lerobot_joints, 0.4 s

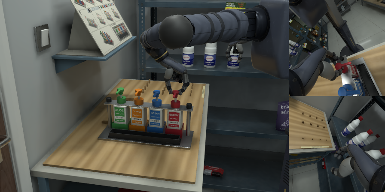R joints 88 41 -99 113 51 -61 64, 537 -89 201, 0 0 -100, 94 34 0, 38, tips 15 20 124, 24 73 125, 6 73 125, -10 40 66, -22 39 60. L joints 84 120 -99 128 119 -87 -105, 171 407 205, -4 3 -100, 33 95 1, 19, tips 16 -28 124, 24 -63 125, 7 -61 123, -10 -43 56, -22 -42 51. Torso joints 780. Base. Camera -867 866 610, 89 -28 -35, -31 -95 -1
{"right_j1.pos": 88.1, "right_j2.pos": 40.7, "right_j3.pos": -99.5, "right_j4.pos": 112.7, "right_j5.pos": 51.0, "right_j6.pos": -60.6, "right_j7.pos": 64.4, "right_grip.pos": 39, "right_thumb_x.pos": 14.6, "right_thumb_y.pos": 20.2, "right_thumb_z.pos": 124.4, "right_index_x.pos": 23.8, "right_index_y.pos": 72.9, "right_index_z.pos": 125.1, "right_middle_x.pos": 5.9, "right_middle_y.pos": 73.1, "right_middle_z.pos": 124.8, "right_ring_x.pos": -10.1, "right_ring_y.pos": 40.1, "right_ring_z.pos": 66.0, "right_little_x.pos": -21.6, "right_little_y.pos": 39.0, "right_little_z.pos": 59.7, "left_j1.pos": 83.7, "left_j2.pos": 119.6, "left_j3.pos": -98.9, "left_j4.pos": 127.7, "left_j5.pos": 118.7, "left_j6.pos": -87.2, "left_j7.pos": -104.6, "left_grip.pos": 20, "left_thumb_x.pos": 15.5, "left_thumb_y.pos": -28.1, "left_thumb_z.pos": 124.2, "left_index_x.pos": 24.0, "left_index_y.pos": -62.6, "left_index_z.pos": 124.7, "left_middle_x.pos": 6.7, "left_middle_y.pos": -61.4, "left_middle_z.pos": 123.3, "left_ring_x.pos": -10.2, "left_ring_y.pos": -42.9, "left_ring_z.pos": 55.7, "left_little_x.pos": -22.0, "left_little_y.pos": -41.8, "left_little_z.pos": 50.9, "t1.pos": 780.1, "forward.pos": 0.0, "left.pos": 0.0, "turn_left.pos": 0.0}

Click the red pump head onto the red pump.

{"right_j1.pos": 88.1, "right_j2.pos": 40.7, "right_j3.pos": -99.5, "right_j4.pos": 112.7, "right_j5.pos": 51.0, "right_j6.pos": -60.7, "right_j7.pos": 64.4, "right_grip.pos": 39, "right_thumb_x.pos": 14.8, "right_thumb_y.pos": 19.9, "right_thumb_z.pos": 124.4, "right_index_x.pos": 23.8, "right_index_y.pos": 73.1, "right_index_z.pos": 125.2, "right_middle_x.pos": 5.9, "right_middle_y.pos": 73.1, "right_middle_z.pos": 124.8, "right_ring_x.pos": -10.1, "right_ring_y.pos": 40.2, "right_ring_z.pos": 65.7, "right_little_x.pos": -21.2, "right_little_y.pos": 39.3, "right_little_z.pos": 58.8, "left_j1.pos": 83.6, "left_j2.pos": 119.3, "left_j3.pos": -98.9, "left_j4.pos": 127.4, "left_j5.pos": 118.7, "left_j6.pos": -87.1, "left_j7.pos": -104.6, "left_grip.pos": 4, "left_thumb_x.pos": 17.1, "left_thumb_y.pos": -57.0, "left_thumb_z.pos": 113.2, "left_index_x.pos": 22.0, "left_index_y.pos": -50.5, "left_index_z.pos": 120.6, "left_middle_x.pos": 5.6, "left_middle_y.pos": -46.8, "left_middle_z.pos": 116.0, "left_ring_x.pos": -10.3, "left_ring_y.pos": -43.2, "left_ring_z.pos": 55.4, "left_little_x.pos": -21.6, "left_little_y.pos": -41.9, "left_little_z.pos": 51.0, "t1.pos": 780.1, "forward.pos": 0.0, "left.pos": 0.0, "turn_left.pos": 0.0}
